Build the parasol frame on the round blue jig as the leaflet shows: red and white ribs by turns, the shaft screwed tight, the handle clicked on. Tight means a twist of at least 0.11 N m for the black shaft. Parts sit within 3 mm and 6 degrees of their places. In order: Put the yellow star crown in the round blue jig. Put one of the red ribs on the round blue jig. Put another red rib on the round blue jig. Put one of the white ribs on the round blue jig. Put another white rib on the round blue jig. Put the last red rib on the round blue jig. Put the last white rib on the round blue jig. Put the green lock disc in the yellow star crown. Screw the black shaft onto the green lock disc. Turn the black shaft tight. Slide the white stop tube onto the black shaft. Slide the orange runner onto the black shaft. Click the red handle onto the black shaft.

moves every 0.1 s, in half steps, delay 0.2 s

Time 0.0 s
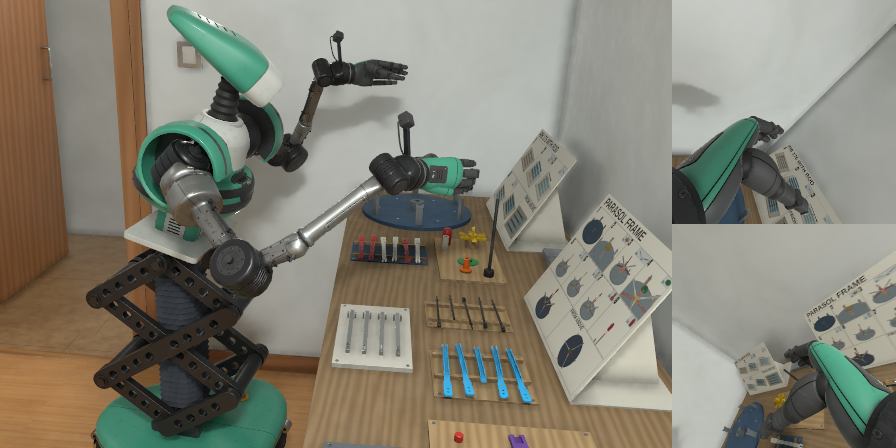C520 R561591595513516598599503487096t515488623i521606624m504606625r487607622l472604602e461633542 L547561737596511473472510405096t515512623i521394624m504394625r487393622l472396602e468630765

hold
R498494501 L498496501
R498484501e495482498 L496486502e510498489
R496472500499500498500e491464500 L496472500499500498500e516492482
R496458500e489450501 L494460501e512482479
R496454500e490444502 L495456502e511472482
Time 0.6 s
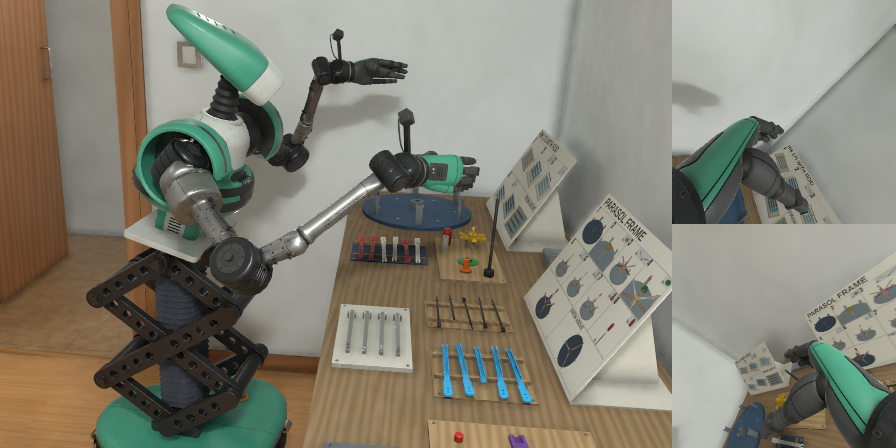C520 R561589596513516598599503487096t515488623i521606624m504606625r487607622l472604602e461632542 L547559737596511473472510405096t515512623i521394624m504394625r487393622l472396602e469629765

R498446501e493440503 L498446501e516462482
R500450500e494442505 L499450498e513462481
R500454500e494446505 L500454500e509466481
R500462500e492450506 L500460500e502470481
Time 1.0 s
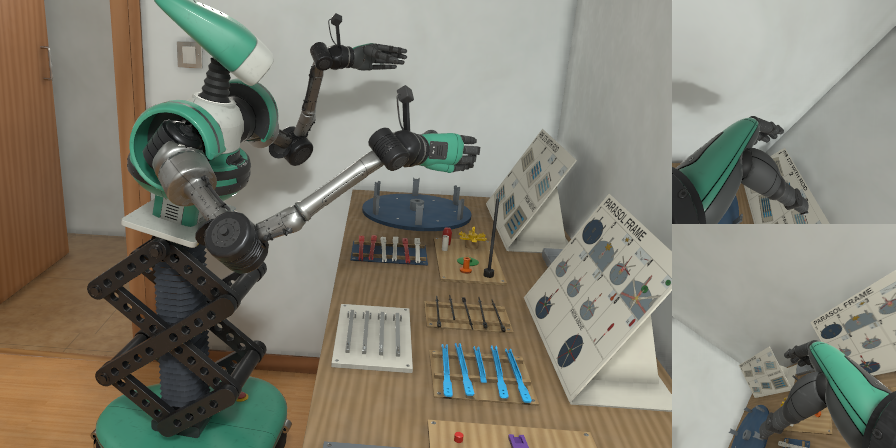C520 R560578596513516598599502487096t515488623i521606624m504606625r487607622l472604602e459620542 L546548737596510473472510405096t515512623i521394624m504394625r487393622l472396602e472623761

R500458500e493448508 L500458500e502468481
R500456500e493448508 L500456500e502466481
R500456500e494448507 L500456500e504466480
R500462500e492450506 L500460500e502470479
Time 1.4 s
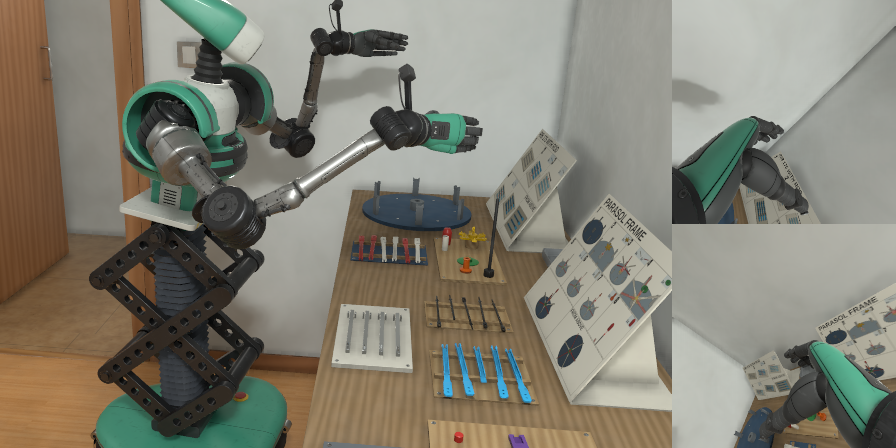C520 R560568596513516598599502487096t515488623i521606624m504606625r487607622l472604602e458608544 L546539737596510473472510405096t515512623i521394624m504394625r487393622l472396602e474616757

R500462500e492450506 L502460499e502468479
R500456500e494448505 L502456499e505466478
R500456500e496448506 L500456500e507466477
R502460499e496450506 L500460500e505468478
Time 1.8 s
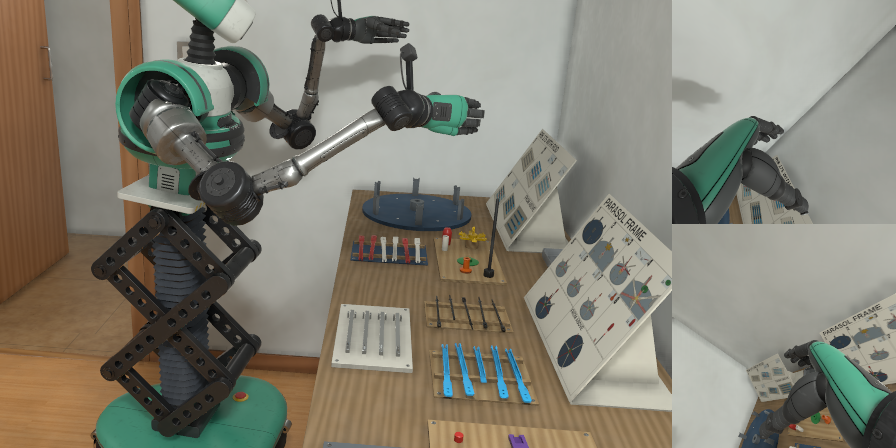C520 R560559596513516598599502487096t515488623i521606624m504606625r487607622l472604602e457597545 L547530737596510473472510405096t515512623i521394624m504394625r487393622l472396602e474608753

R500462500e496454506 L502462499e503470479
R500462500e496454506 L502462499e506468475
R500462500e495454504 L502462499e505468473
R502464499e495454504 L502462499e506470471
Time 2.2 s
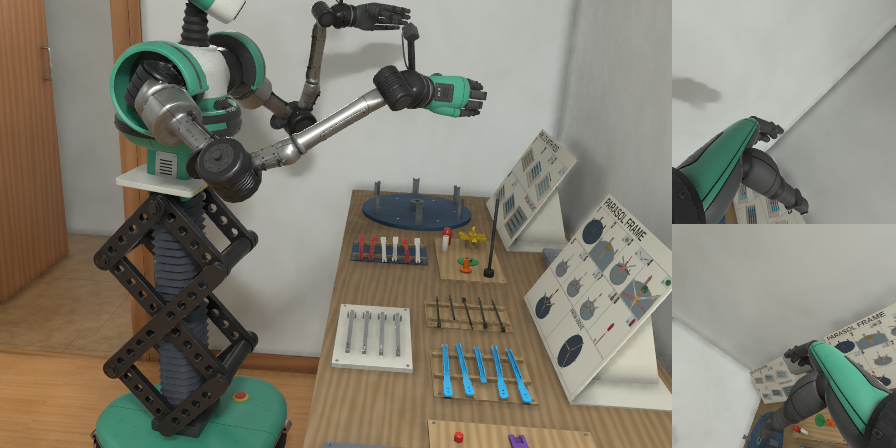C520 R560551596513516598599502487096t515488623i521606624m504606625r487607622l472604602e456587546 L547521737596510473472510404096t515512623i521394624m504394625r487393622l472396602e476601748

R502464499e495454504 L502462499e508470465
R502468499501500502500e495456504 L502466499e507474462
R502476499e494462505 L502476499501500502500e501482460
Re495478502 L502488499e506494460
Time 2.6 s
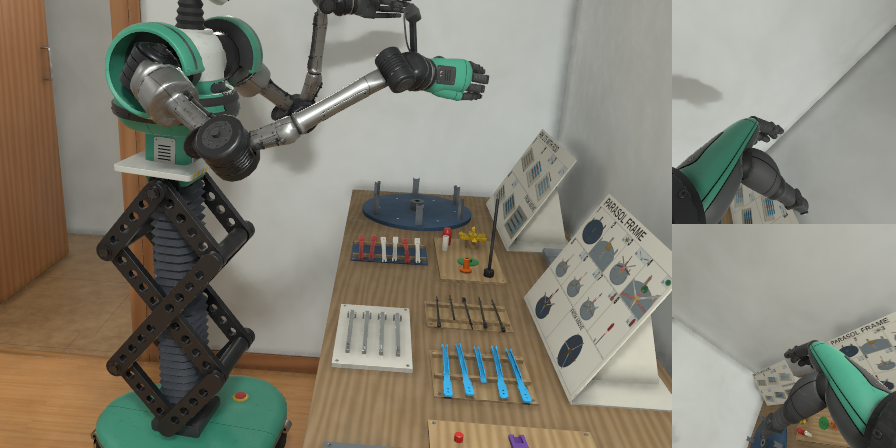C520 R560543596513516598599503487096t515488623i521606624m504606625r487607622l472604602e455577547 L547513737596510473472510405096t515512623i521394624m504394625r487393622l472396602e477595742

Le508502470
L502502499
hold
hold
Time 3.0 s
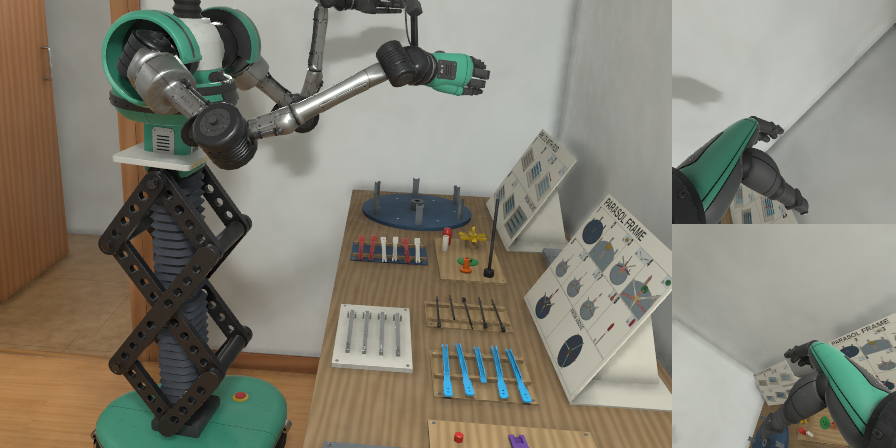C520 R561541596513516598599503487096t515488623i521606624m504606625r487607622l472604602e454572548 L547511737596511473472510405096t515512623i521394624m504394625r487393622l472396602e478593734

hold
Rm500499500
Ri498500500m500488501r500494501l500499500
Ri496500500m500457488r500467498l501482507
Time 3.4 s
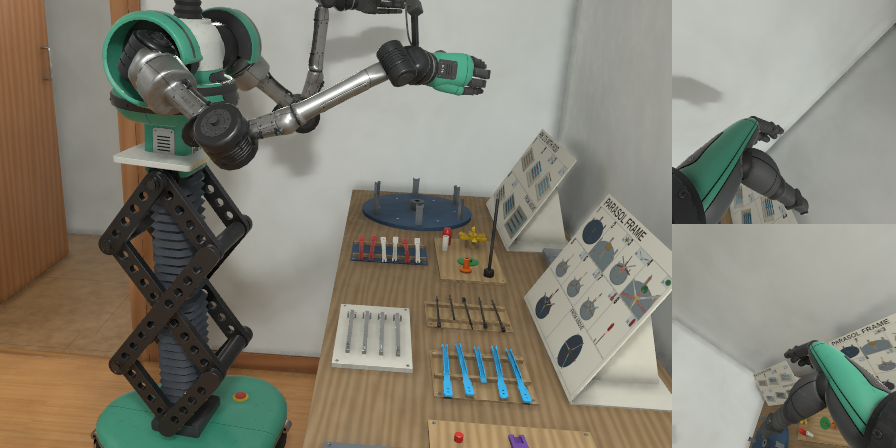C520 R561541596513516598599503487096t515488623i521606624m504606625r487607622l472604602e454572548 L548511737596511473472510405096t515512623i521394624m504394625r487393622l472396602e478593733

Ri495500500m501442464r502439474l505451500
Rm502457455r502446453l507438474
Ri498500500m502481466r504471452l505457454 L498498501
Rm501496486r502495473l503486460
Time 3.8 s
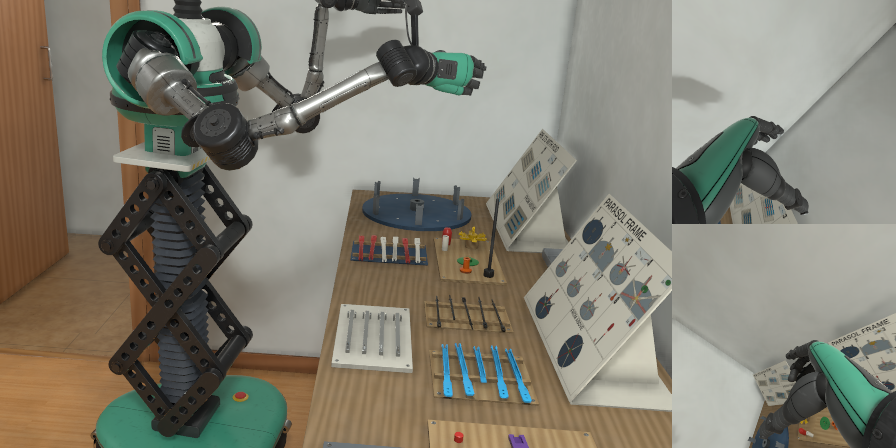C520 R561541595513516598599503487076t515488623i517605624m505553602r486555608l474567608e454572548 L548511737596511473472510405096t515512623i521394624m504394625r487393622l472396602e478593733

Rm501498493r500499489l500500481
Rm500500495r500500495l501500495
R500498500t500505501i500495501l501500498 L500512500502500504500
Rt500510501i500490501 L503538501507498510500
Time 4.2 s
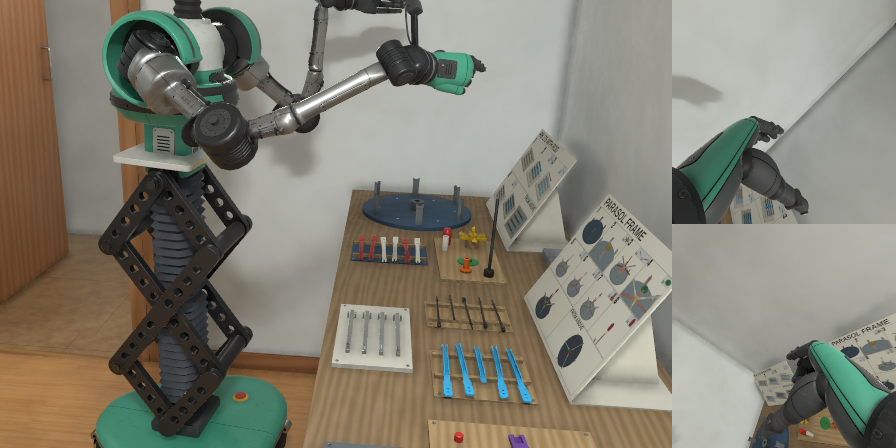C520 R561541595513516598599503487072t515488623i515605624m506543577r490540569l478539561e454572548 L547511737596511473472510405096t515512623i521394624m504394625r487393622l472396602e478593733

Rt500512501i500488501 L503576503513498523500
Rt500513500i500487500 L500618504521498537500e435542517
Rt500512500i500487500 L494648505527498545500e414548524
Rt500513500i500487500 L486658508530498550500e407544523
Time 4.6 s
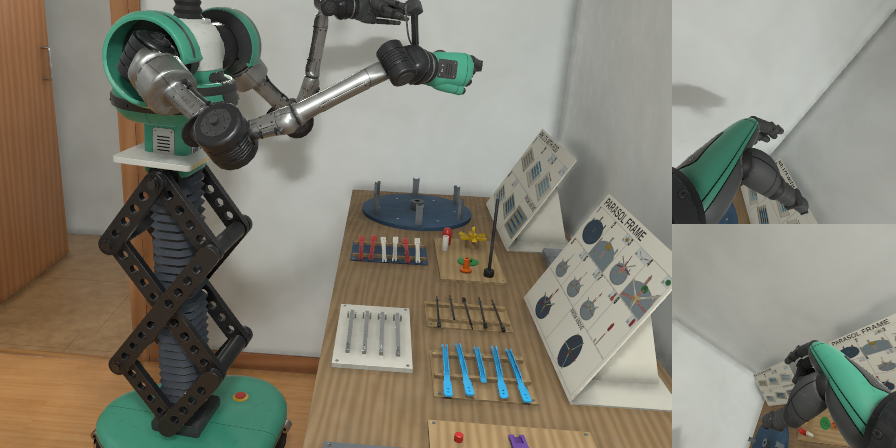C520 R561541595513516598599503487055t515499624i515594625m506544574r490540566l479539560e454571548 L548523737594524475472513405096t515512623i521394624m504394625r487393622l472396602e474596734

Rt500505500i500496500 L479658512530500552500e406534521
Rt501515499i501486499m500500498r500500498l500500498 L472656515529502553500e404524522
Rt500502500i500497500m500499500r500500499l500500499 L464656518527504554500e404516522
Rt499503500m500500501 L457652522526506552500e404508520
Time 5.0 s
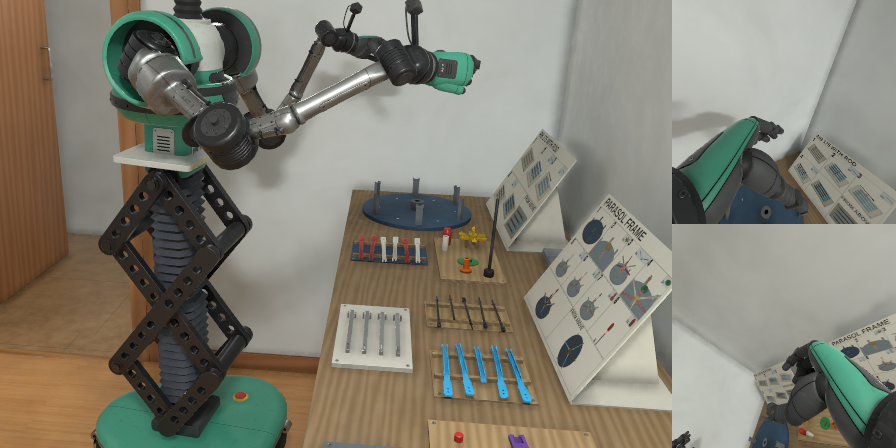C520 R561541595513516598599503487036t515511624i516581625m506544574r490540566l479539560e454572548 L544559740578560486466523409096t515512623i521394624m504394625r487393622l472396602e454606739

Rr500500501l500500501 L451650527524506553500e410500519
Ri499501500 L445648529522506554500e416492519
L441644534520508553500e422486516
L434642539517508552500e426482516
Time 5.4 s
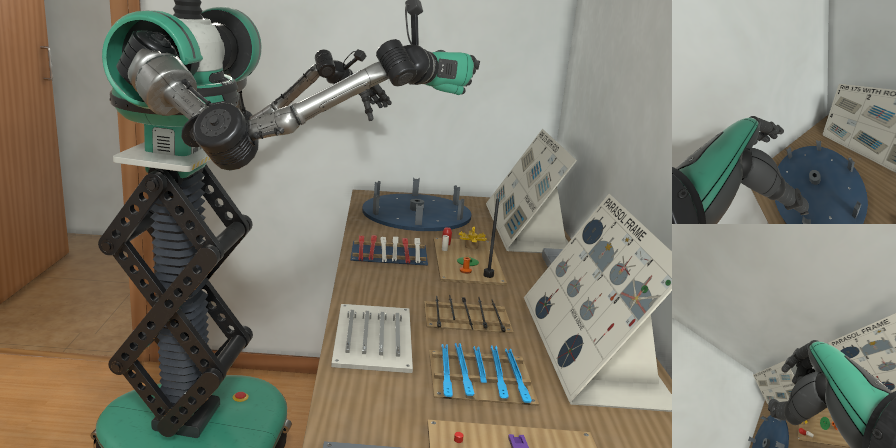C520 R561541595513516598599503487029t515516624i516577625m506544574r490540566l479539559e454572548 L534593745549587498453524415096t515512623i521394624m504394625r487393622l472396602e433608743

L428640544516508550500e432480516
L424636546514508549500e438478513
L419632548511508548500e446476512
L414630548507506545500e452474511
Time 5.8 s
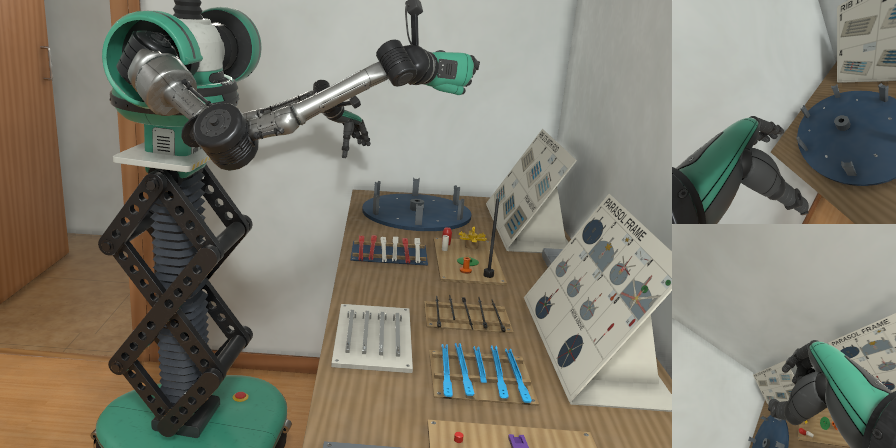C520 R561541595513516598599503487029t515516624i515577625m506544574r490540566l478539560e454572548 L518624754514599508440515421096t515512623i521394624m504394625r487393622l472396602e417605746

L409628551507506543500
L404624550504506542500
L399622548502504539500
L395618544500502538500e476484505
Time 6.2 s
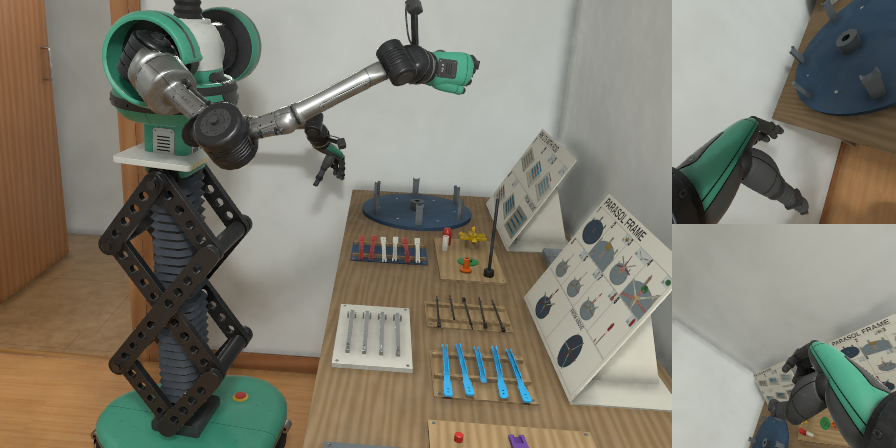C520 R561541595513516598599503487029t515516624i515577625m506544574r490540566l478539560e454571548 L498653765482597514434498425096t515512623i521394624m504394625r487393622l472396602e406599749

L390616539499504536500e483486506
L387614536498504534500e487492501
L381614528494502531500e491500495
L377612519492502530500
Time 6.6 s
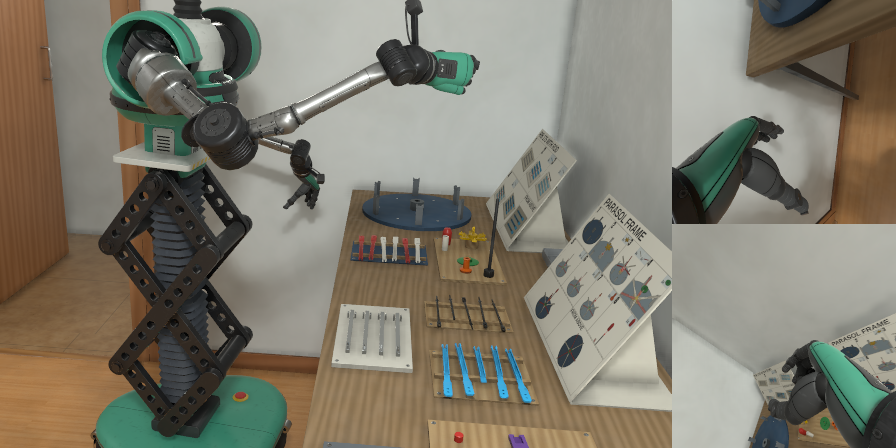C520 R561541595513516598599503487029t515516624i515577625m506544574r490540566l478539560e454571548 L475678775456589515435480427096t515512623i521394624m504394625r487393622l472396602e401596749

L376608508491502528500
L373606496488502527500
L371604482486504526500
L372602470485506525500
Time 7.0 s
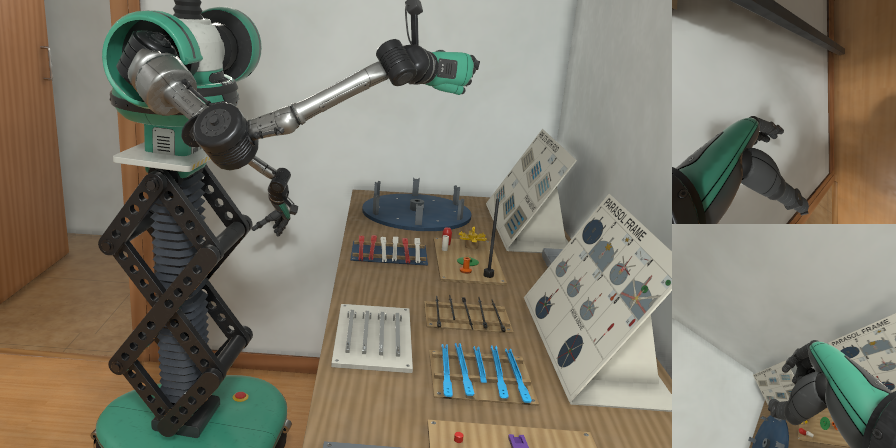C520 R561541596513516598599503487029t515516624i515577625m506544574r490540566l478539560e454572548 L447702778437577511440461430096t515512623i521394624m504394625r487393622l472396602e400597747

L374598454484506523500
L378592439481506522500
L381586422479508521500
L385580407478510519500
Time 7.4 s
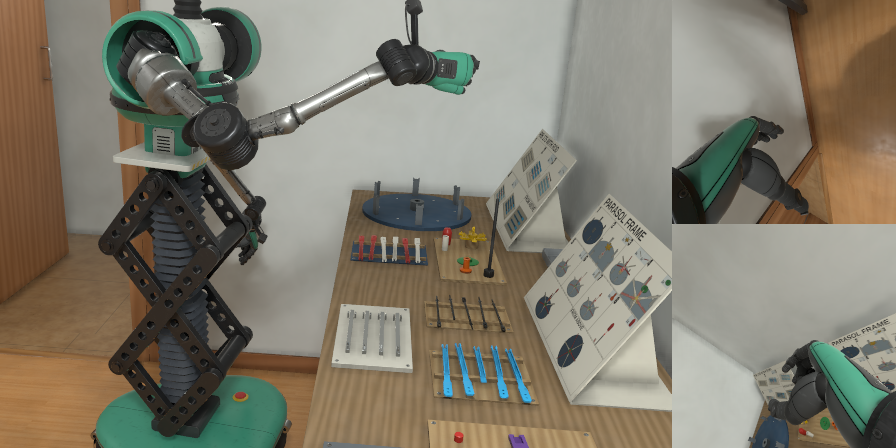C520 R561541596513516598599503487029t515516624i515577625m506544574r490540566l478539560e454572548 L419724770424564505447442438096t515512623i521394624m504394625r487393622l472396602e402603741

L402564406479512516500
L433542425483510512500
L461522454490508507500
L484510479
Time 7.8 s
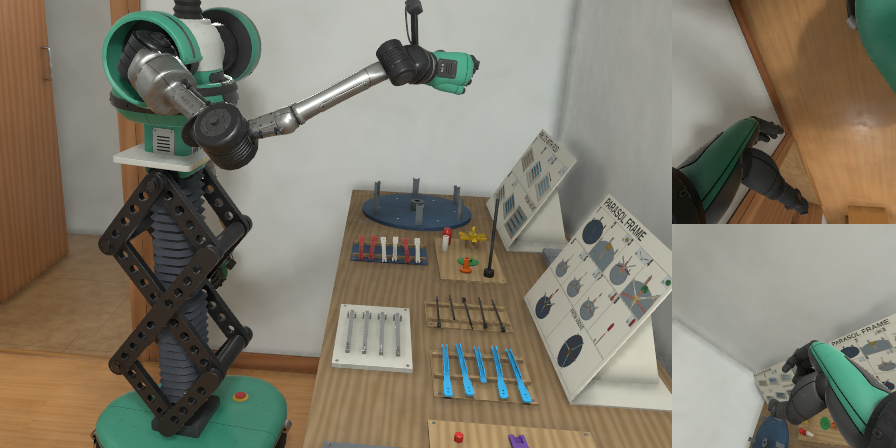C520 R561541595513516598599503487029t515516624i515577625m506544574r490540566l478539560e454572548 L397739752416554502452426453096t515512623i521394624m504394625r487393622l472396602e410611730

L496502495
hold
hold
B501501502
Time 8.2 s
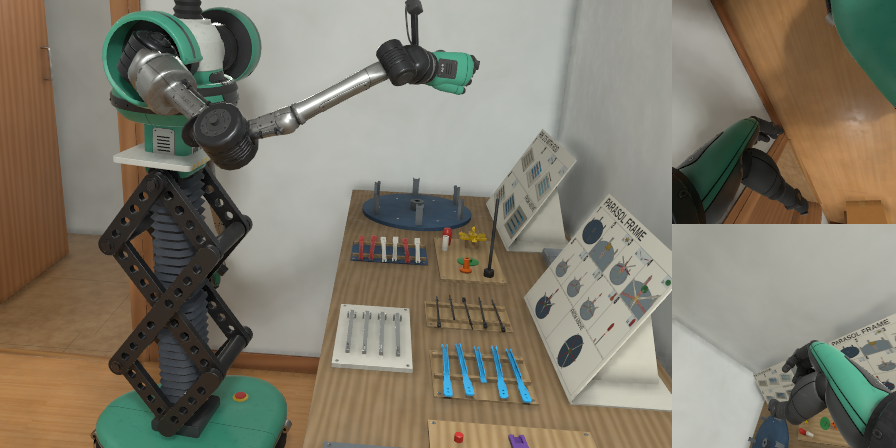C520 R561541595513516598599503487029t515516624i515577625m506544574r490540566l478539560e454572548 L393741748415552503452424456096t515512623i521394624m504394625r487393622l472396602e413613726

B503503509
B507506519
B511509531
B514512541
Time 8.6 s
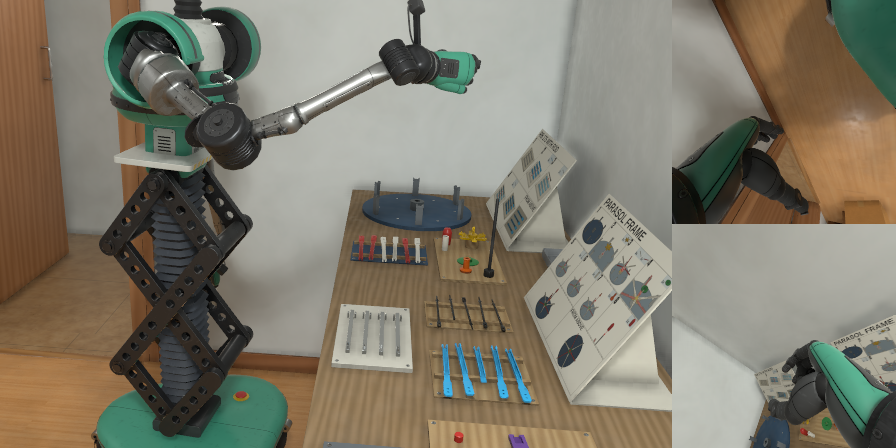C520 R562540598511516598599503488029t515516624i515577625m506544574r490540566l478539560e456572549 L392741748415552501453424455096t515512623i521394624m504394625r487393622l472396602e412613726

B517515551
B520518559
B522521566
B524523572
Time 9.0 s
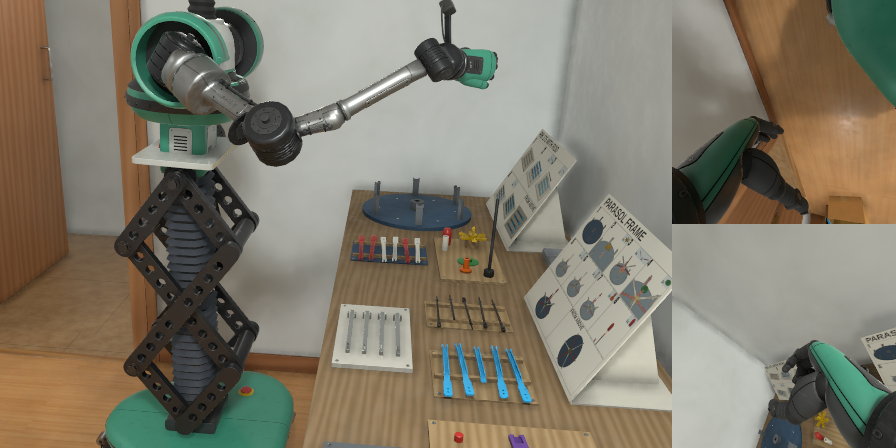C520 R576541623498516599600503502029t515516624i515577625m506544574r490540566l478539560e474572558 L388741749415552490459424449096t515512623i521394624m504394625r487393622l472396602e410613729

B525524577
B526525580
B526526580
B526525579
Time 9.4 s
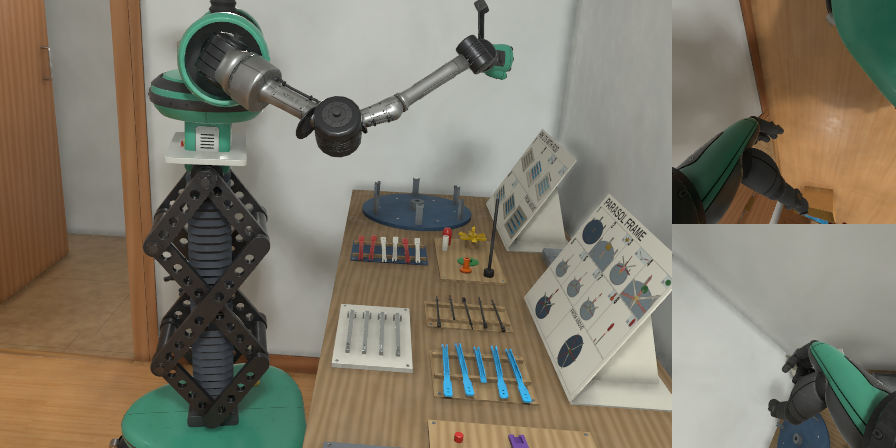C520 R591541667476516596597503523029t515516624i515577625m506544574r490540566l478539560e504572581 L379741749420552472471424442096t515512623i521394624m504394625r487393622l472396602e406613735

B525524577
B524523574
B523521568
B521519561
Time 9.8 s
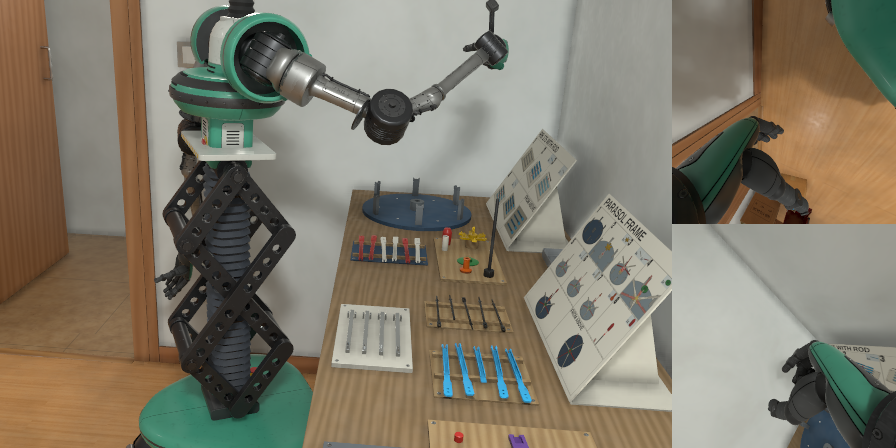C520 R595541717455516588589503545029t515516624i515577625m506544574r490540566l478539560e531572613 L370741747428552454486424437096t515512623i521394624m504394625r487393622l472396602e400613739

B518516553
B514513543
B511510533
B508507522
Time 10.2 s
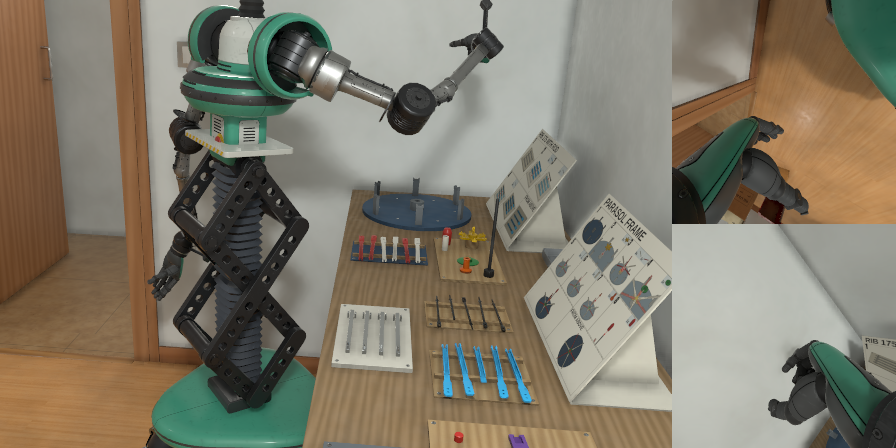C520 R591541754440516579580503560029t515516624i515577625m506544574r490540566l478539560e547572642 L364741744437552442497424435096t515512623i521394624m504394625r487393622l472396602e394613742

B504503511
hold
hold
hold
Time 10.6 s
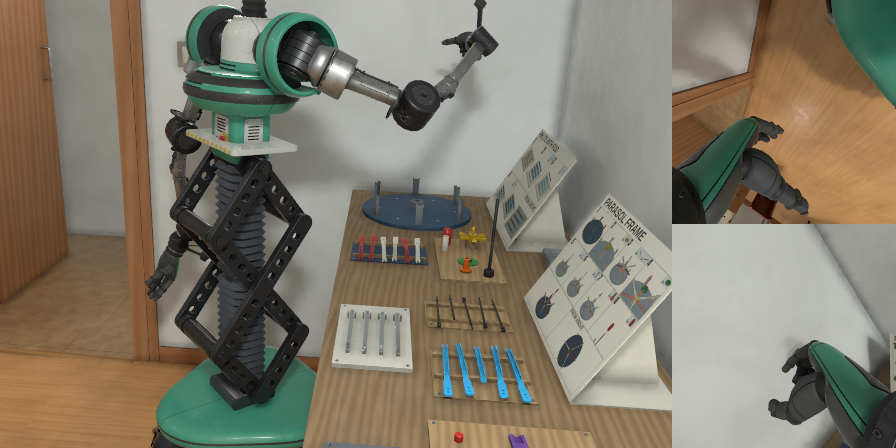C520 R588541765436516575576503564029t515516624i515577625m506544574r490540566l478539560e551572654 L362741743441552438500424435096t515512623i521394624m504394625r487393622l472396602e392613742

hold
hold
hold
R499500498501500502500
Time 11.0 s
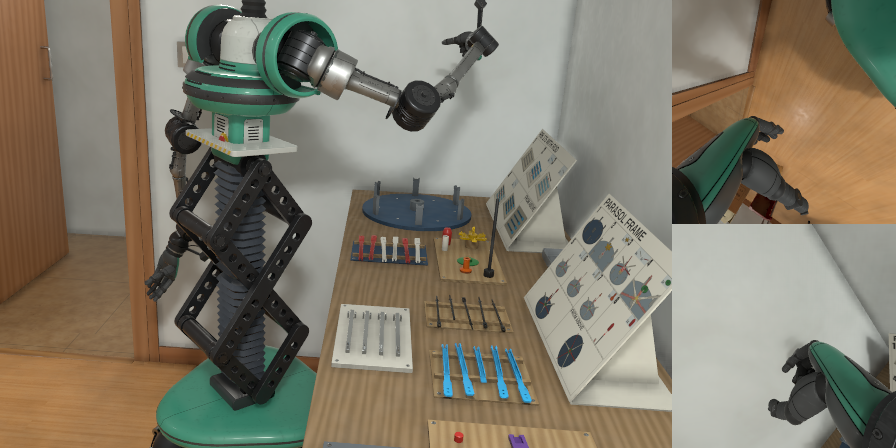C520 R588541764436516575577503564029t515516624i515577625m506544574r490540566l478539560e551572654 L362741743441552439500424435096t515512623i521394624m504394625r487393622l472396602e392613742

R498502496503500507500
R497506497505498515500
R496510495509498524500e494514492
R495514494512498532500e493518485
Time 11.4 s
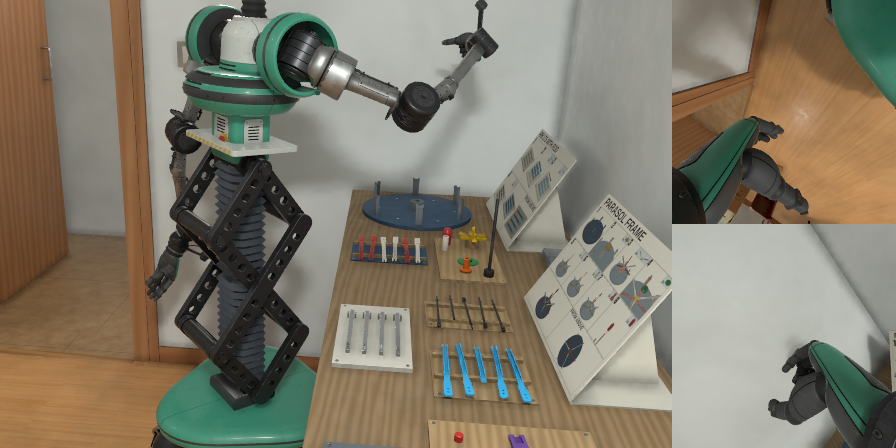C520 R588541764436512576576505564029t515516624i515577625m506544574r490540566l478539560e551572653 L363741743441552439500424435096t515512623i521394624m504394625r487393622l472396602e392613742

R498516490513498538500e490524483
R500520485515498546500e488528483
R504522480518498553500e482532480
R512526477521498561500e480534476
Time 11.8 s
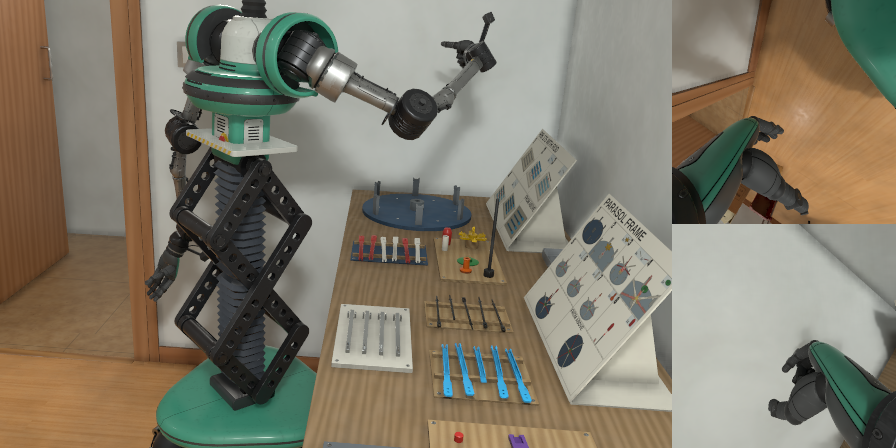C520 R587543762434489575572518567029t515516624i515577625m506544574r490540566l478539560e549576651 L363741743441552439500424435096t515512623i521394624m504394625r487393622l472396602e392613742

R518534472520500568500e477536473
R526542466521502574500e472538469
R534550458521504580500e469538466
R542564452523504589500e466538465
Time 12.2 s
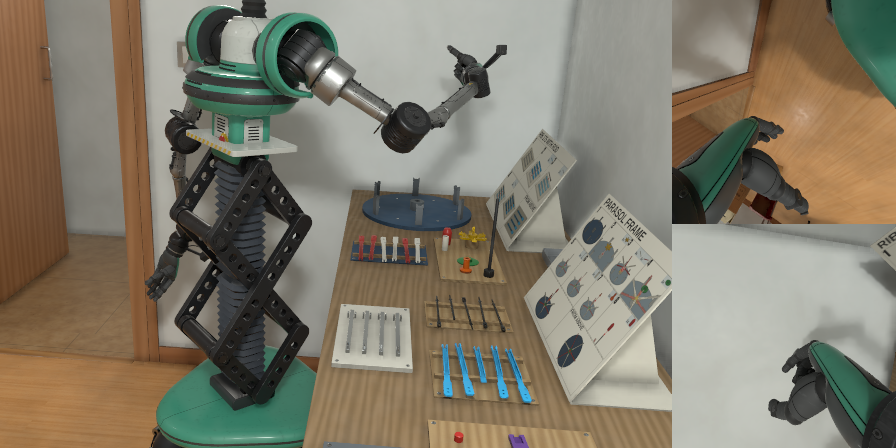C520 R590548757448450570558539571029t515516624i515577625m506544574r490540566l478539560e545583646 L363741743441552439500424435096t515512623i521394624m504394625r487393622l472396602e392613742

R550576446524506595500e465536461
R558592440523510599500e461534458
R563608431523514604500e459532457
R564624423524516610500e456528456
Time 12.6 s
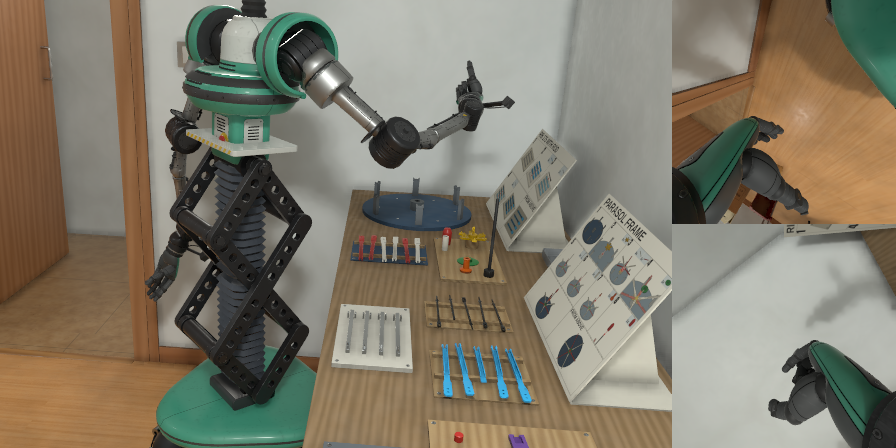C520 R602561746497420560528557578029t515516624i515577625m506544574r490540566l478539560e538591637 L363741743441552439500424435096t515512623i521394624m504394625r487393622l472396602e392613742

R555646418524520614500e453524455
R540664414525522618500e453522455
R524676408527526622500e452518458
R514678401530532627500
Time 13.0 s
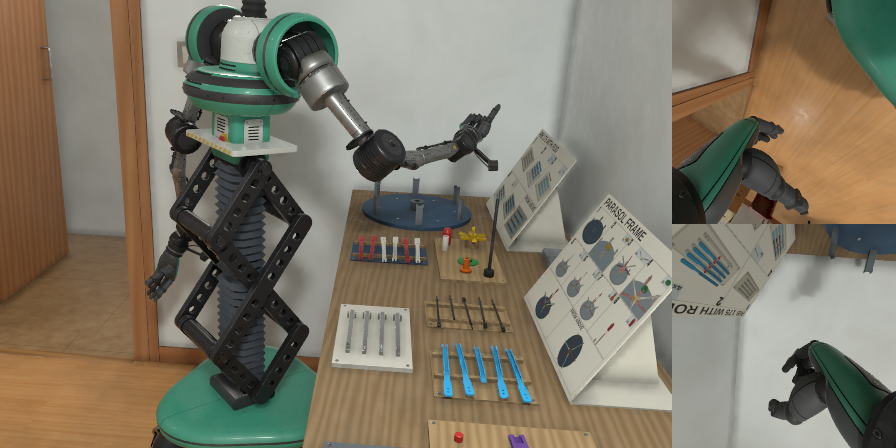C520 R617590728566438542492550586029t515516624i515577625m506544574r490540566l478539560e529597628 L363741743441552439500424435096t515512623i521394624m504394625r487393622l472396602e392613742

R506656403531538631500
R500620414532542622500
R495580427530544609500
R483556439530542599500
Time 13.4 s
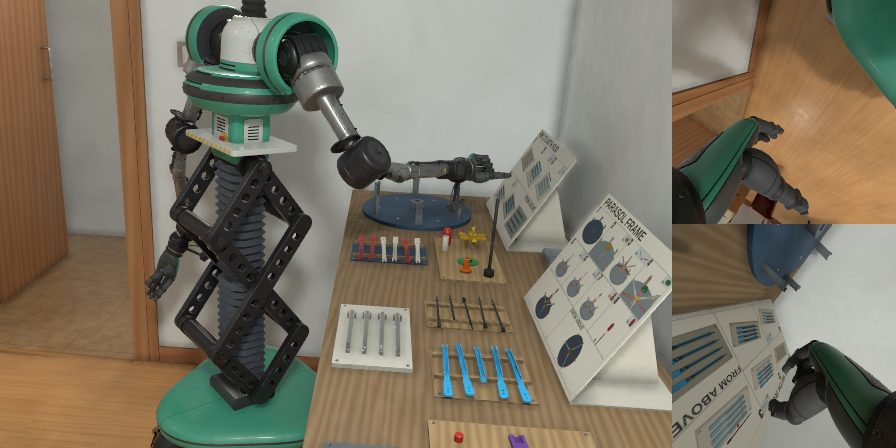C520 R621629707598514515483514598029t515516624i515577625m506544574r490540566l478539560e520599620 L362741743441552439500424435096t515512623i521394624m504394625r487393622l472396602e392613743

R470540448528538590500e483514506
R460530455527536587500e485514505
R451518461526534581500e486510504
R445508466523530575500e488508503
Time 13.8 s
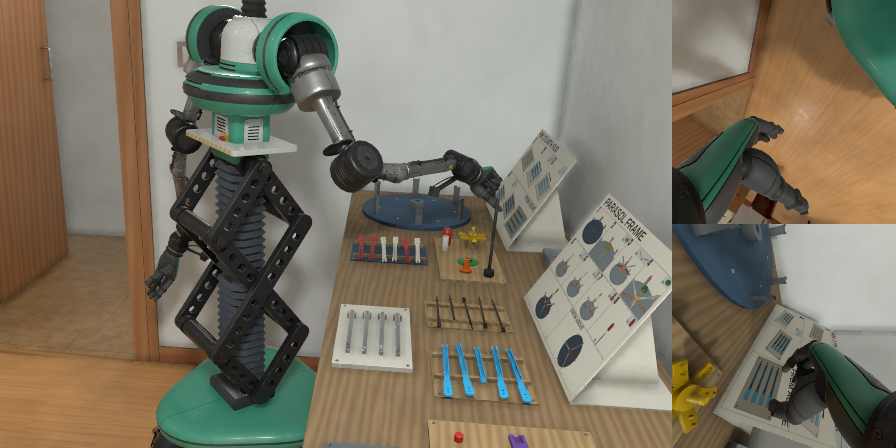C520 R615643694566575501512488599029t515516624i515577625m506544574r490540566l478539560e516601619 L363741743441552439500424435096t515512623i521394624m504394625r487393622l472396602e392613742

R443500471521526570500e490506502
R443494476517522565500e493506503
R446488478513520558500e493504503
R451484480513516551500e495504502
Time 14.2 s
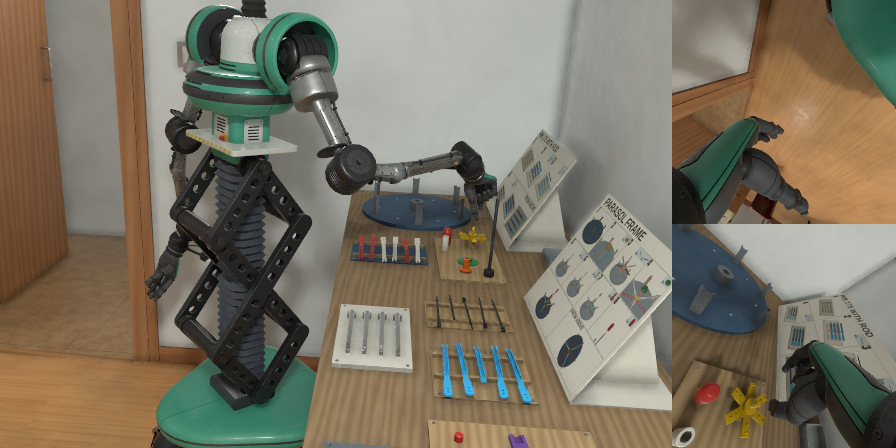C520 R601645687519598508539485591029t515516624i515577625m506544574r490540566l478539560e513603619 L363741743441552439500424435096t515512623i521394624m504394625r487393622l472396602e392613742

R458484484509512544500e496504502
R463484486508510536500e496504502
R470484487504508529500e496502502
R478488490504506523500
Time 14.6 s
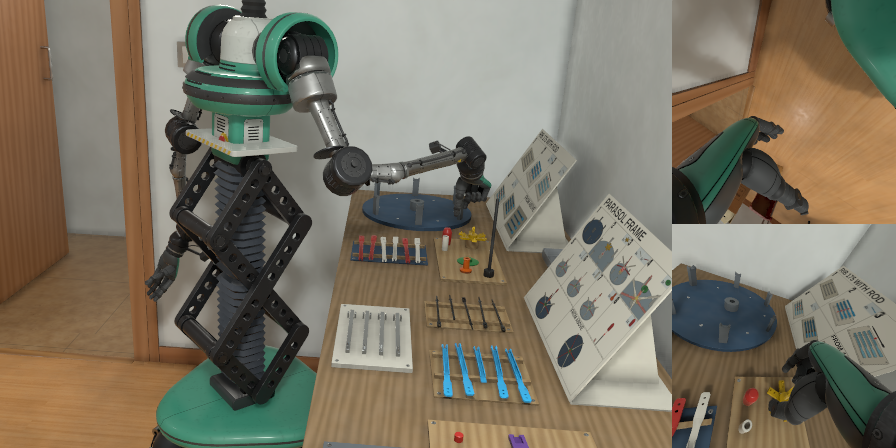C520 R590642683484597516553494585029t515516624i515577625m506544574r490540566l478539560e511604620 L363741743441552439500424435096t515512623i521394624m504394625r487393622l472396602e392613742

R486492493503502516500
R492496497502500508500
hold
hold
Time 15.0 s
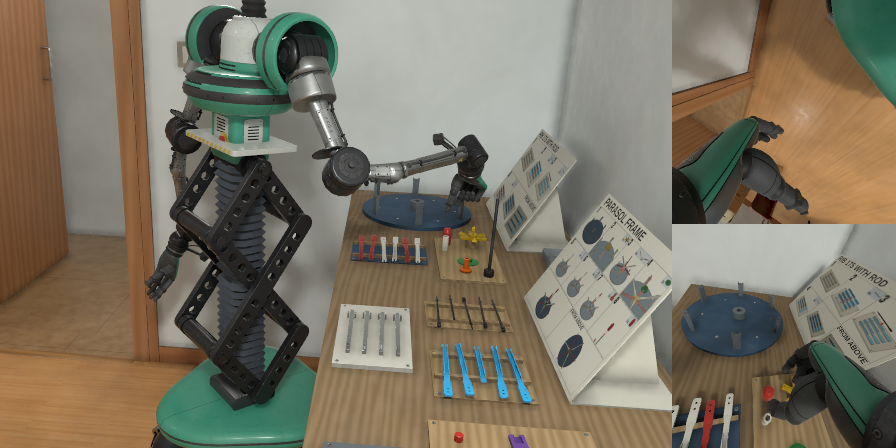C520 R585640681471593520556500583029t515516624i515577625m506544574r490540566l478539560e510605620 L362741743441552439500424435096t515512623i521394624m504394625r487393622l472396602e392613742

R520492500
R540490497
R558502498
R563524498
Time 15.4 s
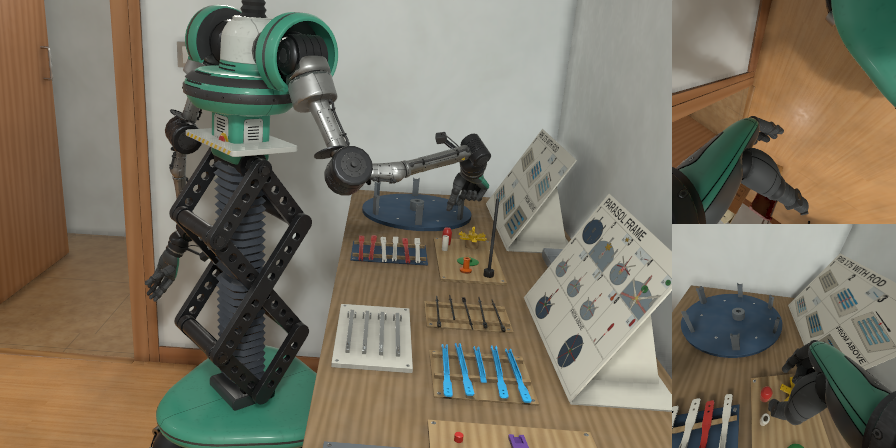C520 R587638681471593520556500583029t515516624i515577625m506544574r490540566l478539560e512604620 L362741743441552439500424435096t515512623i521394624m504394625r487393622l472396602e392613742

R549544497
R530556497500502500500
R513552499
R504540500
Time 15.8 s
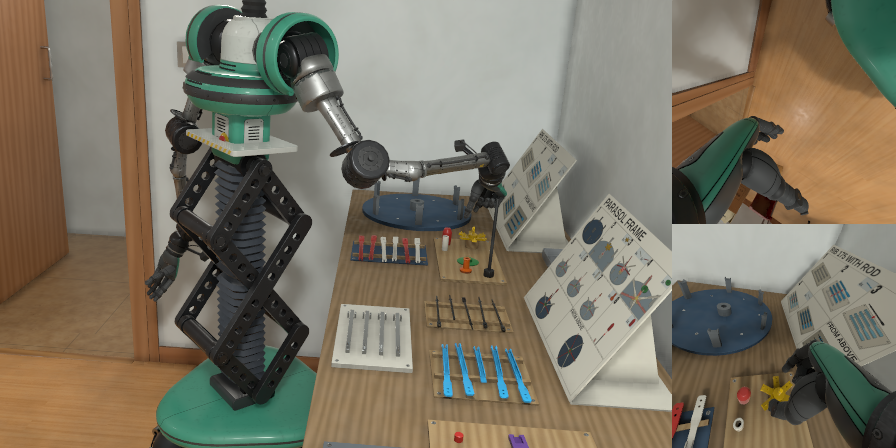C520 R598645681470593520556500583029t515516624i515577625m506544574r490540566l478539560e521602625 L363741743441552439500424435096t515512623i521394624m504394625r487393622l472396602e392613742

R502522499
R500508500
hold
hold
